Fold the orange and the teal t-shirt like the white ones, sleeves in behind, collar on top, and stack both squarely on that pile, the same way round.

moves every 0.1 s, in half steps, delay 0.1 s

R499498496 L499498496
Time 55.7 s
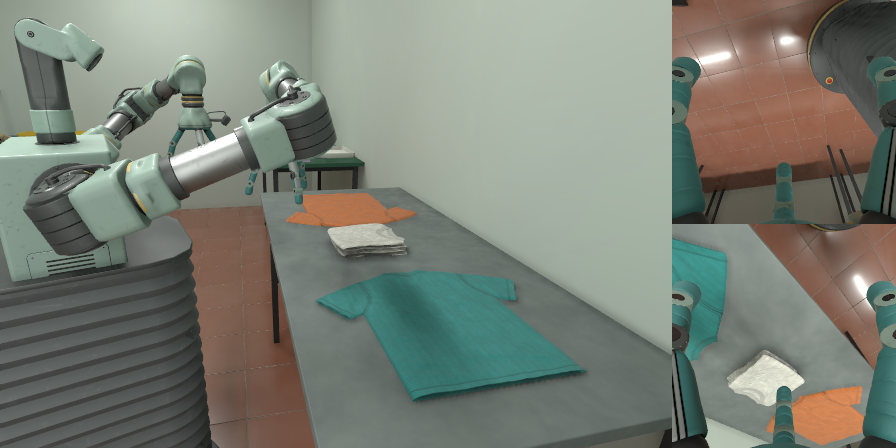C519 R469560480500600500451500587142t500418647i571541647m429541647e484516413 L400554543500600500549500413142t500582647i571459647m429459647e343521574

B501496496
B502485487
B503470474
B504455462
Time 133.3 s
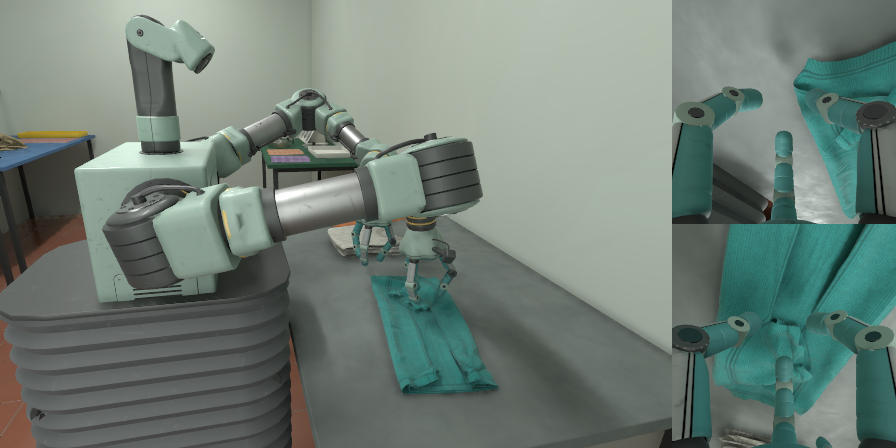C519 R547605443513599500402512518046t500469647i526515646m473516646e529528375 L522603486493600498598507516044t500530647i526485647m474485647e480516532

R468498569502538506500m501499500 L525488557501506497500
R469498567502540506500t500501500i499499500 L523488560501506497500
R471498562504540505500i500500499 L526488561501506496500
R473500559504540505500i499499500 L526488561501506496500t500499500m501501500
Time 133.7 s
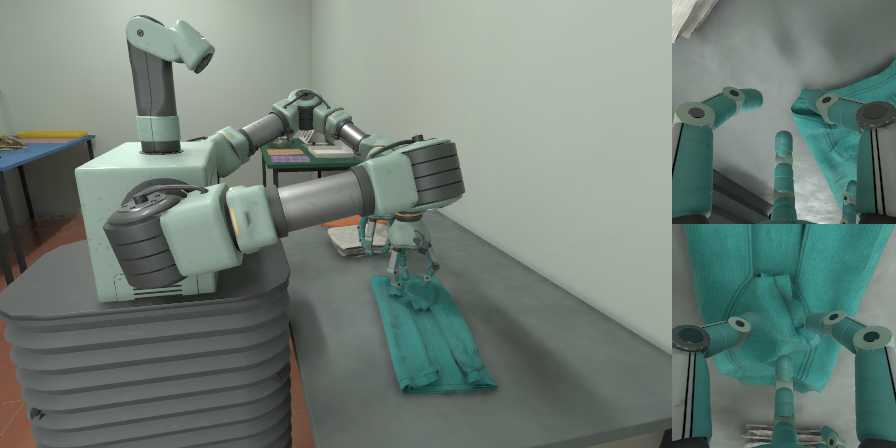C519 R542605455509600498409509540044t500470647i526515647m474515646e528530388 L526602495494600499599506512044t500530647i526485647m474485647e477516535

R475500554504538505500i500501500 L525488559501506497500
R476498550504538505500t500501500i499500500 L525488557501506497500
R479498545504538505500m501499500 L523488551501506497500
R480498542504540505500m500499500 L522488548501506496500i499501500e496520514
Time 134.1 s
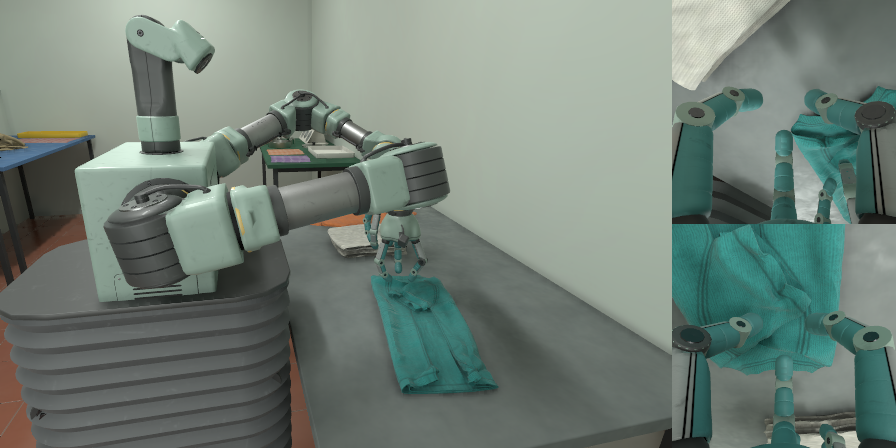C519 R538605465506600498420505559043t500470647i525515647m474515646e526533397 L531600506496600499600504509043t500529647i526485647m475486647e474517538

R482500537502540506500t500504499i495497499m505497499 L518488543501506496500e497518511
R484500535502540506500t500501500i500499500m500501500 L517490539501506497500e499518509
R484500530502538506500t500504499i496497499m504498499 L513492534501506497500
R487500525503536503500t500499501i502501501m499501501 L511492528501506497500t500499500m501500500
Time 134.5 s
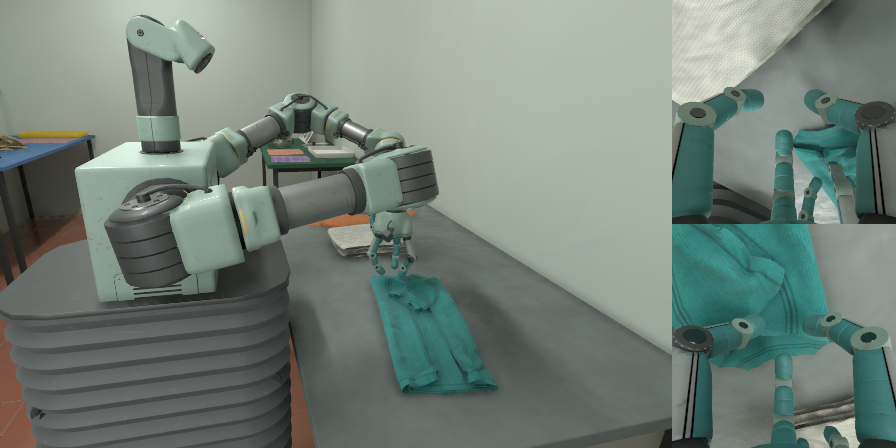C519 R535606472502600499435502576037t500473646i523513646m476513646e524535404 L534599514498600499600502505042t500529647i525486647m475486647e473519540

R488506521503526503500 L510492524501506496500
R489514518 L509492520
R489524518t500499500 L506494513501504497500
R491532518 L502496506
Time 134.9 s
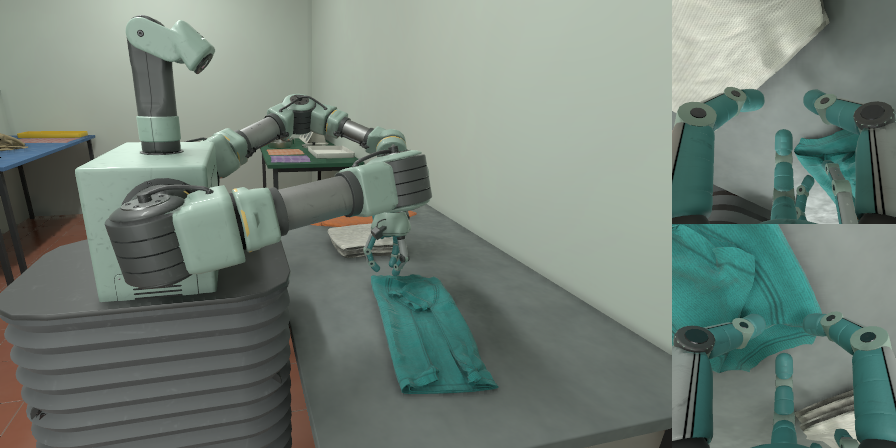C519 R533607476500600500449500586039t500473647i524514647m476514647e523537407 L536598518500600500600500502041t500528647i525486647m476486647e472520541

R494536513
R494534506
R494528502
R497520499
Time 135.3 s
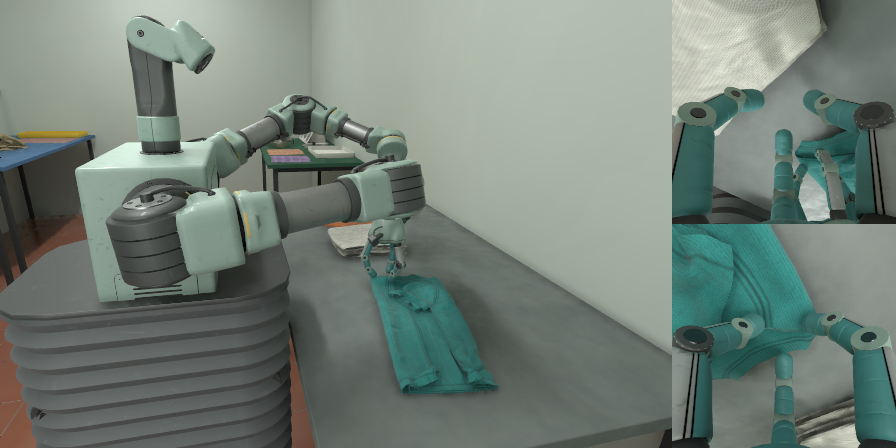C519 R532613479499600500449500586040t500472647i524514647m476514647e522541410 L537598519500600500600500501041t500528647i525486647m476486647e472520541

R497516499
R499510498
R499506498
hold
